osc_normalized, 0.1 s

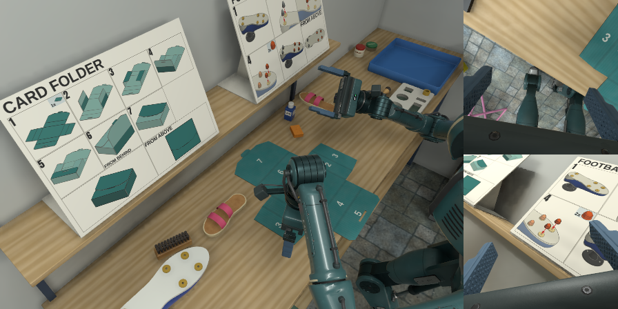R 498 -248 1156, 89 32 33, 3 -75 66, 110. L 460 162 1032, 0 0 -100, 0 -100 0, 110. Base. Camera 432 656 1760, 24 -66 -71, -94 -34 0

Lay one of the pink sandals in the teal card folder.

[-0.008, -0.110, -0.165, 0.178, 0.213, -0.075, -1.00, 0.000, 0.000, 0.000, 0.000, 0.000, 0.000, -1.00, 0.000, 0.000, 0.000]
